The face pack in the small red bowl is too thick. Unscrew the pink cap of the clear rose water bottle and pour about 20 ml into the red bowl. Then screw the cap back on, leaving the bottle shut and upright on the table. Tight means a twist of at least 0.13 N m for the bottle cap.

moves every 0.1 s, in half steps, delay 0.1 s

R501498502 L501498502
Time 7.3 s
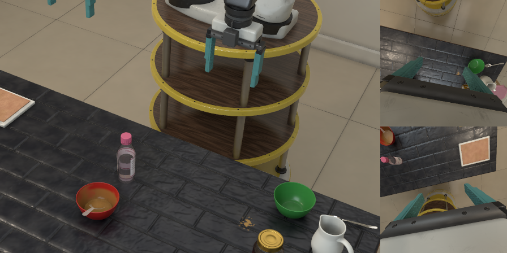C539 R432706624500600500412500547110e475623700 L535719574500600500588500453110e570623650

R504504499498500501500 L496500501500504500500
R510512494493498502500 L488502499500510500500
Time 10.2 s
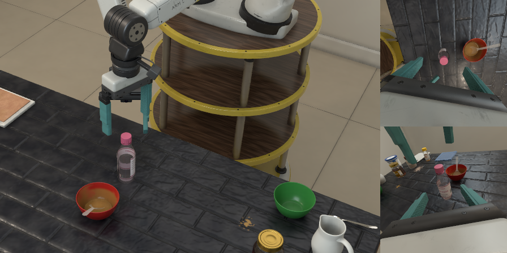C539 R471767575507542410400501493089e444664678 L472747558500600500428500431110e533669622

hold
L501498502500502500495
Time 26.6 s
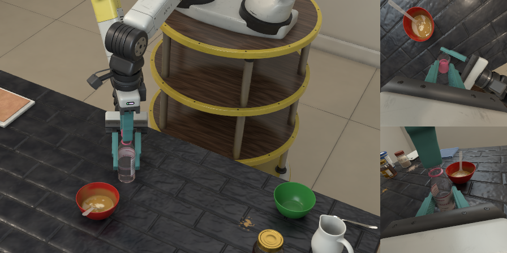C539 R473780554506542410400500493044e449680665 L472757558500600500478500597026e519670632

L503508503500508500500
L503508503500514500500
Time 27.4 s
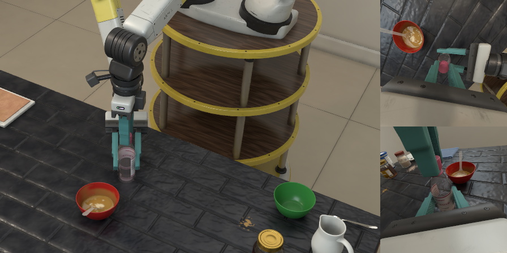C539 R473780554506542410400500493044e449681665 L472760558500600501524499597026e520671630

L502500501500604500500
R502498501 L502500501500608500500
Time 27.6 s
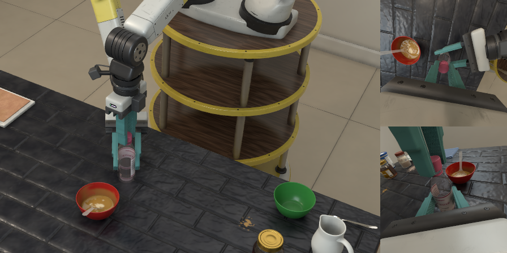C539 R473780554506542410400500493044e449681665 L472760558500600500558500582026e521670629

L501500502500592500500
L503500503499562502500
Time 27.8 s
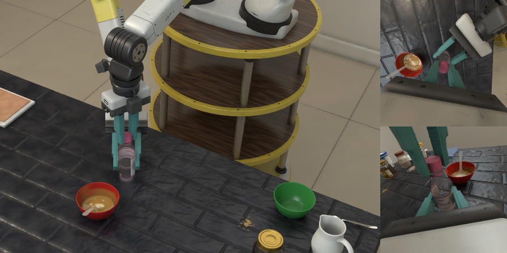C539 R473780554506542410400500493044e449681665 L472760558500600500585499553026e522671628

L501500502499542502500
L501500502500536500500
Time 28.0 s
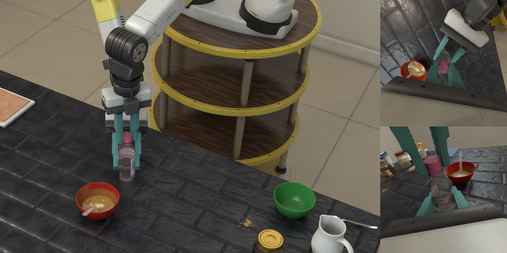C539 R473780554506542410400500493044e449681665 L472760558500600500594500535026e524670628

L501500502500536500500
L501500502500536500500
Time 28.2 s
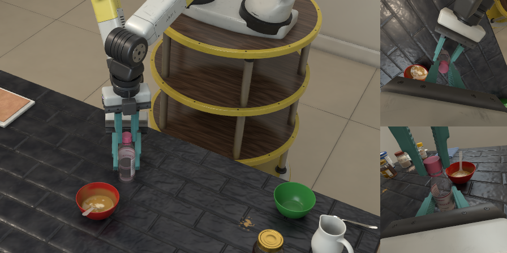C539 R473780554506542410400500493044e449681665 L472760558500600500598500522026e524671627

L501500502500552500500
L501500502499580502500
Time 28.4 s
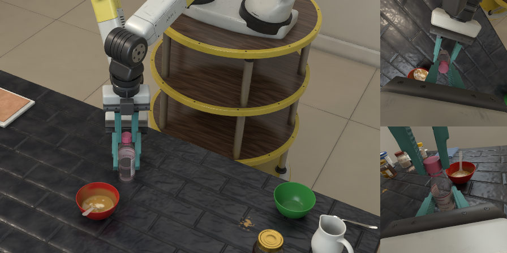C539 R473780554506542410400500493044e449681665 L472760558500600500600500506026e524671627

L501500502499600502500
L501500502500606500500
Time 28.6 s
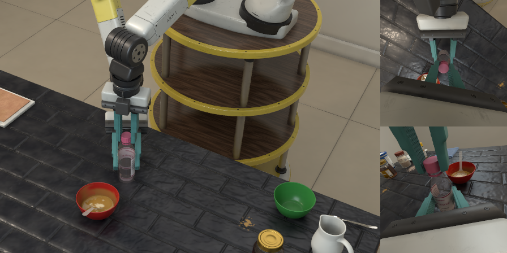C539 R473780554506542410400500493044e449681665 L472760558500600500596500472026e525671626

L501500502500608500500
L501500502500608500500
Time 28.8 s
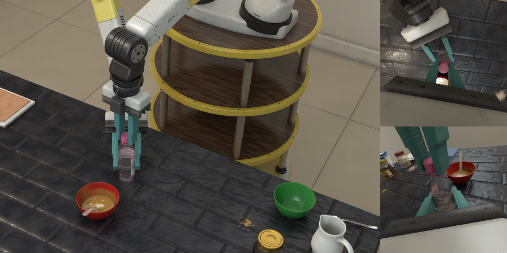C539 R473780554506542410400501494044e449681665 L472760558500600500577500437026e527671625

L503500503500608500500
L501500502499608502500
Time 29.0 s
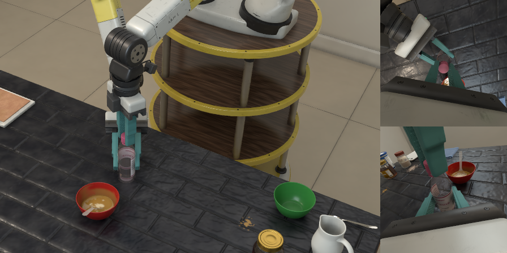C539 R473780554506542410400501493044e449681665 L472760558500600500546500411026e528671624

L501500502500608500500
L501500502500608500500
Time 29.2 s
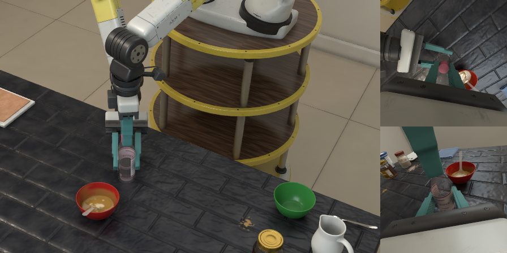C539 R473780554506542410400500493044e449681665 L472760558500600500506500400026e530671623

L501500502500608500500
L501500502500606500500
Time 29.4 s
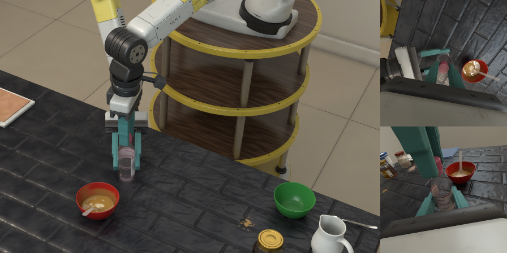C539 R473780554506542410400501493044e449681665 L472760558500600500466500406026e531672622

L501500502499598502500
L501500502499584502500
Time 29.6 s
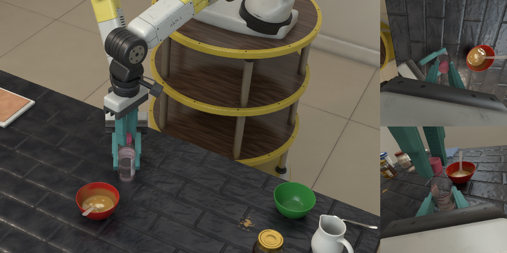C539 R473780554506542410400501493044e449681665 L472760558500600500432500426026e532673621

L501500502500564500500
L501500502500546500500
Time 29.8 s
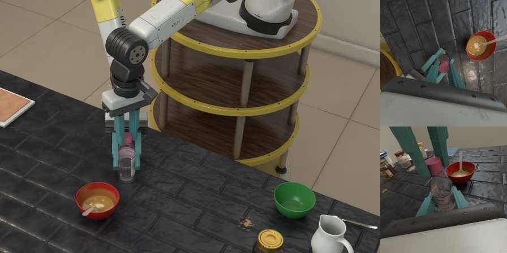C539 R473780554506542410400500493044e449681665 L472760558500600500414500449026e533673620

L501500502500534500500
L501500502498528499500
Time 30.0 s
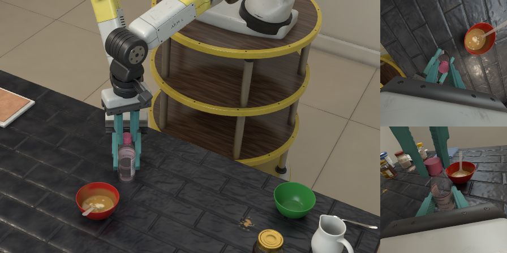C539 R473780554506542410400501494044e449681665 L472760558500600501407500463026e534674619

L501500502498528499500
L501500502500528500500
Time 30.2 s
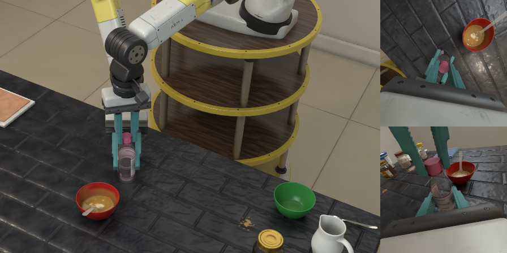C539 R473780554506542409400501494044e449681665 L472760558500600500404500473026e534674619

L501500502500528500500
L501500502500528500500
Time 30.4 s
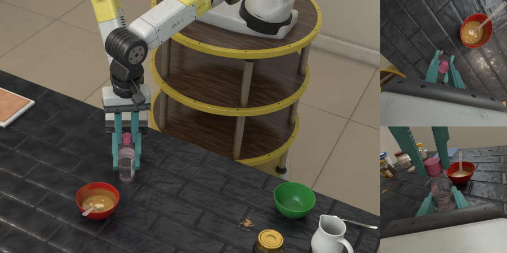C539 R473780554506542410400501494044e449681664 L472760558500600500401500483026e534674619

L501500502500528500500
R501498502501496502500 L503500503500528500500
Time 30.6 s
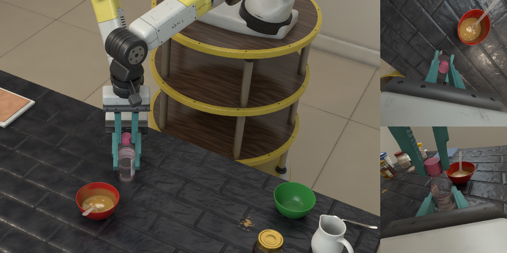C539 R473780554506542410400501494044e449681664 L472760558500600501400500493026e534675619

L503500503498524499500e504512493
L501500502498518499500
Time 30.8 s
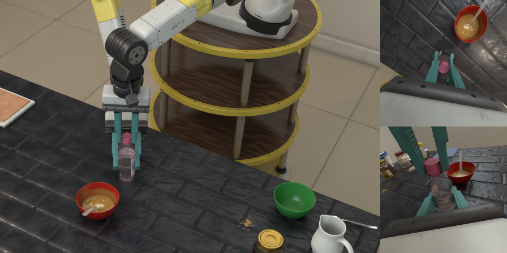C539 R472780554506543410400500494044e449681665 L472760558500600500400500503026e535675619

L501498502500496500500
hold
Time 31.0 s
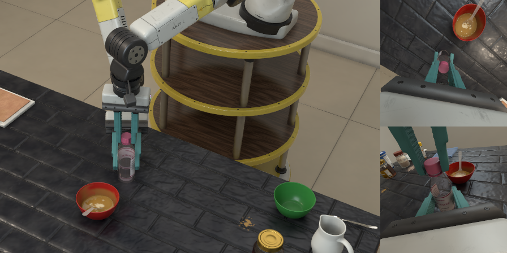C539 R472780554505543410400500494044e450680664 L472760558500600500400500505026e536675618

R499498502
hold
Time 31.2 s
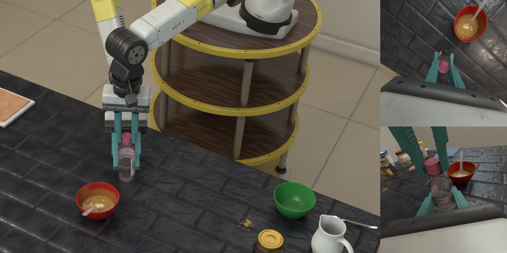C539 R473780554507543410400500492044e449680665 L472760558500600500400500502026e536675618

hold
R502498501500504500516 L503498503502500501518
